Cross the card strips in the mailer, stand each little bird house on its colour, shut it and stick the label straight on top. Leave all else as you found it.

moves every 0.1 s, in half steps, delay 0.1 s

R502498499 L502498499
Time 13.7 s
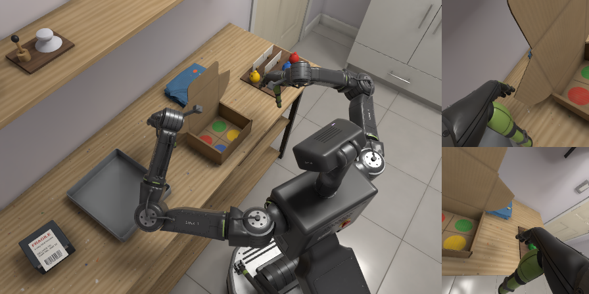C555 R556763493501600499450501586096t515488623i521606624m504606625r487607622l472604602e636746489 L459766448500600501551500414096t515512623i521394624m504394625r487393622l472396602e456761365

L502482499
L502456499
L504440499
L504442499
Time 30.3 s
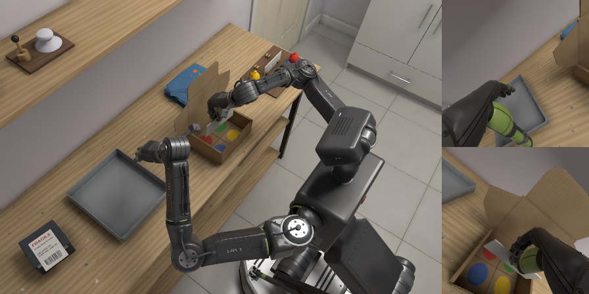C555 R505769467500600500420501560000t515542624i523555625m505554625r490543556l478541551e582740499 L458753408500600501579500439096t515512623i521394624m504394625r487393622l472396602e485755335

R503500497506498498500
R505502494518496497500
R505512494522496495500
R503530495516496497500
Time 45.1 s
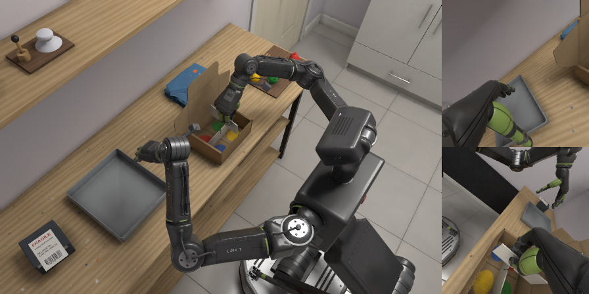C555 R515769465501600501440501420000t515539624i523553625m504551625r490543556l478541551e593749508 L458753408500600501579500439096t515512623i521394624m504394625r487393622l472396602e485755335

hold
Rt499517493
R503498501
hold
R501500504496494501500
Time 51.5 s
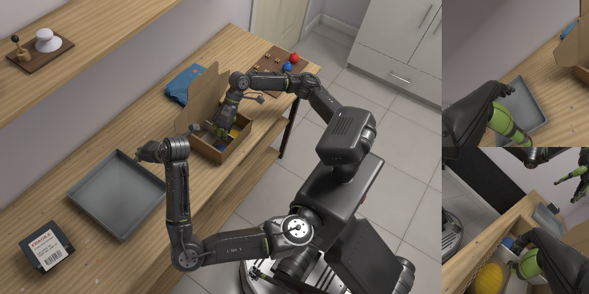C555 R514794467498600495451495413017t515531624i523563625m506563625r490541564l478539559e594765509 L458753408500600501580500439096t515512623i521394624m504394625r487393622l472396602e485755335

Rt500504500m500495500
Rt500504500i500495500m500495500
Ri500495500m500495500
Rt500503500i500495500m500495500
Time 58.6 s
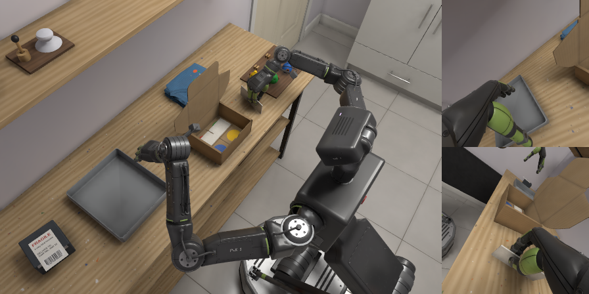C555 R546795514493599491421489440000t515539624i524552625m506552625r490543556l478541551e636766516 L458754408500600501580500439096t515512623i521394624m504394625r487393622l472396602e485755335

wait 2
Rt501509497i499496499m499495498
Rt499500500i500499500m500499500
Rt500498500i500502500m500502500
Rt500496500i500504500m500504500
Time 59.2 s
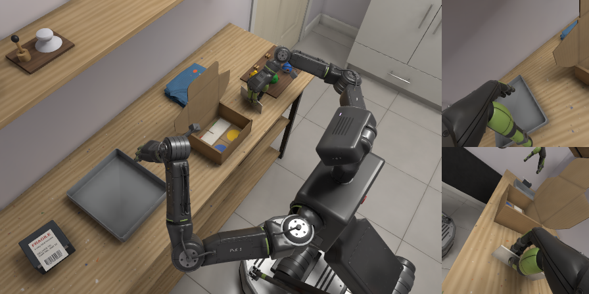C555 R546795514492599491421489440000t515538624i524553626m506552626r490543556l478541551e637766516 L458753408500600501579500439096t515512623i521394624m504394625r487393622l472396602e485755335

Rt500492500i501510500m500511500r500499502l500499501
Rt500492500i500510500r500496504l501497503
Rt500496500i500507500m500506500r500499505l501498505
Ri499502500r500499503
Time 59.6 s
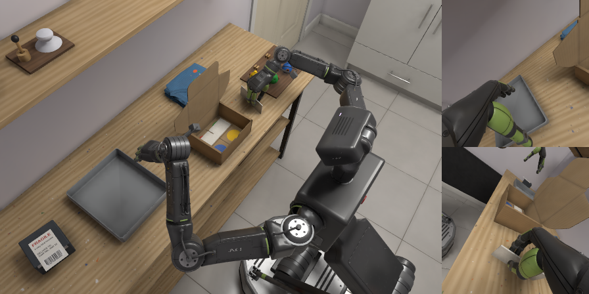C555 R546795514493599491421489440017t515530624i524562625m506562625r490541558l478539553e637766516 L458753408500600501580500439096t515512623i521394624m504394625r487393622l472396602e485755335

Rr500501505
Rl500501503
Rl500500504
Rr500500502l500500503
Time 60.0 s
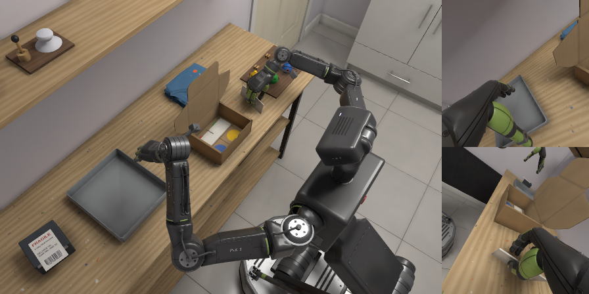C555 R546795514493599491421489440017t515531624i523563625m506563625r490541564l479539557e637766516 L458753408500600501579500439096t515512623i521394624m504394625r487393622l472396602e485755335

hold
Rr500499501
Rr500499501
hold
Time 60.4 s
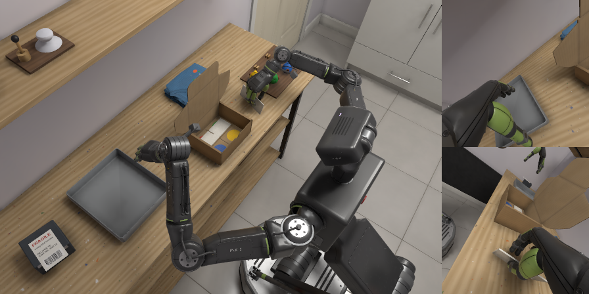C555 R546795514492599491421489440017t515531624i523563625m506563625r490541565l478539559e637766516 L458753408500600501579500439096t515512623i521394624m504394625r487393622l472396602e485755335

hold
hold
hold
hold
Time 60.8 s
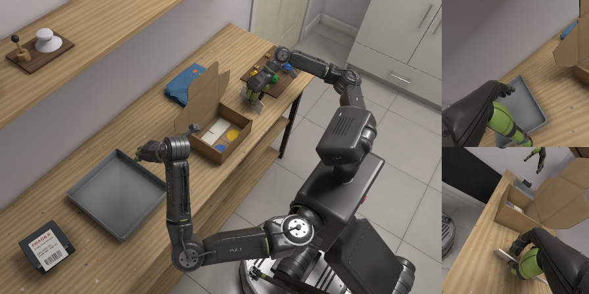C555 R546795514492599491421489440017t515531624i523563625m506563625r490540566l478539559e637766516 L458753408500600501579500439096t515512623i521394624m504394625r487393622l472396602e485755335

hold
hold
hold
hold
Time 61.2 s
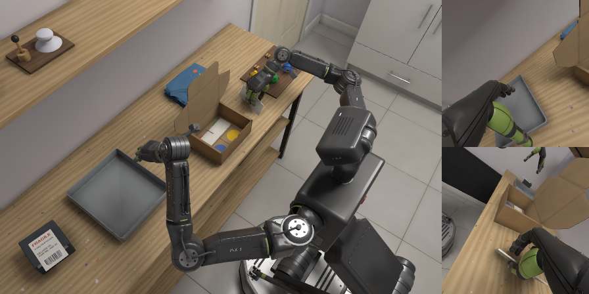C555 R546795514492599491421489440017t515531624i523563625m506563625r490540566l478539559e637766516 L458753408500600501579500439096t515512623i521394624m504394625r487393622l472396602e485755335

hold
hold
hold
hold
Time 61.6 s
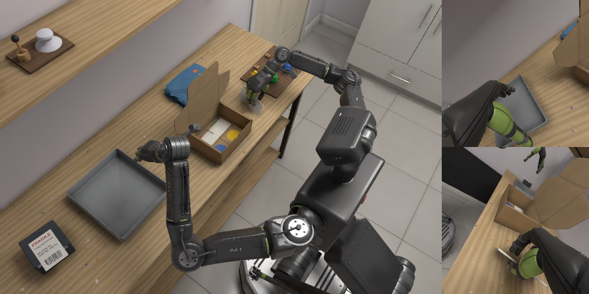C555 R546795514492599491421489440017t515531624i523563625m506563625r490540566l478539559e637766516 L458753408500600501579500439096t515512623i521394624m504394625r487393622l472396602e485755335

hold
hold
hold
hold
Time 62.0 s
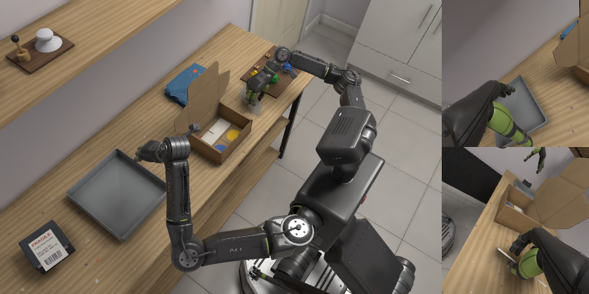C555 R546795514492599491421489440017t515531624i523563625m506563625r490540566l478539559e637766516 L458753408500600501579500439096t515512623i521394624m504394625r487393622l472396602e485755335

hold
hold
hold
hold
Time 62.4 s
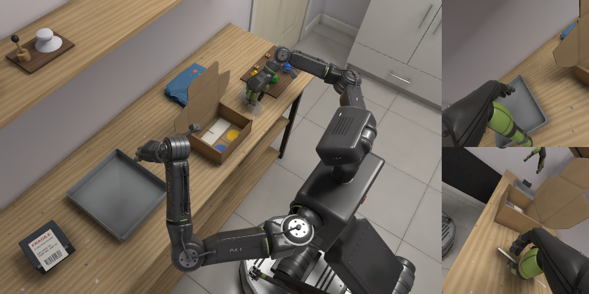C555 R546795514492599491421489440017t515531624i523563625m506563625r490540566l478539559e637766516 L458753408500600501579500439096t515512623i521394624m504394625r487393622l472396602e485755335

hold
hold
hold
hold
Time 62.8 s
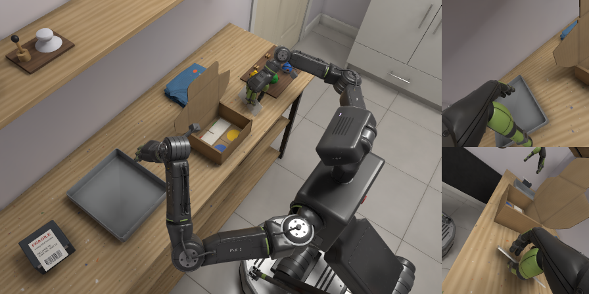C555 R546795514492599491421489440017t515531624i523563625m506563625r490540566l478539559e637766516 L458753408500600501579500439096t515512623i521394624m504394625r487393622l472396602e485755335

hold
hold
hold
R499498496t500504500i500495500m500495500
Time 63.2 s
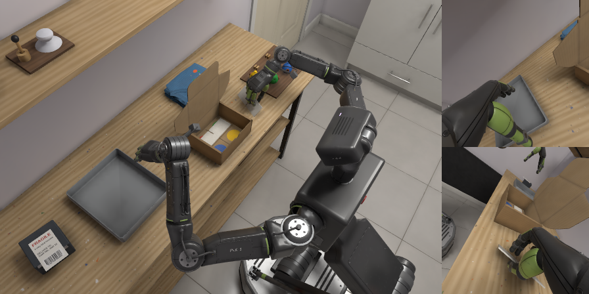C555 R546795514492599491421489440017t515531624i523563625m506563625r490540566l478539559e637766516 L458753408500600501579500439096t515512623i521394624m504394625r487393622l472396602e485755335

R496498495
R496498495t500504500i500495500m500495500
R497498497t500504500i500494500m500495500
Ri500495500m500495500
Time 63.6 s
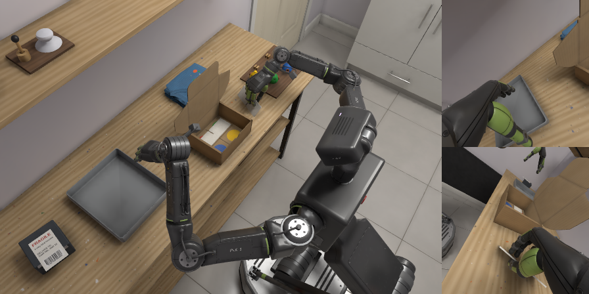C555 R545795513493599491421489440008t515534624i523558626m506558625r490540566l478539559e636767516 L458753408500600501579500439096t515512623i521394624m504394625r487393622l472396602e485755335

Rt500504501i500494500m500495500
Rt500502499i500497499m500499499
Rt501510496i499494497m500496497r500500498l501500499
R501498497t502518493i498492496m499494496r500500497l501500497
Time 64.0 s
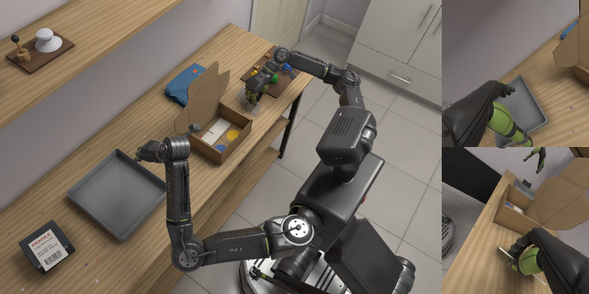C555 R545795513492599491421488440003t515535625i524554626m506554625r490540566l478539559e636767516 L458753408500600501579500439096t515512623i521394624m504394625r487393622l472396602e485755335

R501492497t503519492i498491496m499492496
R502484499r500500497
R502480499t503516494i497490496m500492496r500500497l501500498
R502476499t502514495m500491495l501500498
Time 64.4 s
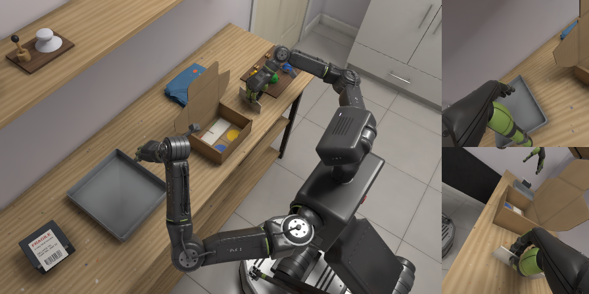C555 R545793513492599491420489440000t515541622i524553625m506553625r490540562l479539556e636766516 L458753408500600501579500439096t515512623i521394624m504394625r487393622l472396602e485755335

R501472497r500500497l500500498
R501470497l500500498
R502480499
Rr500501498l500501498
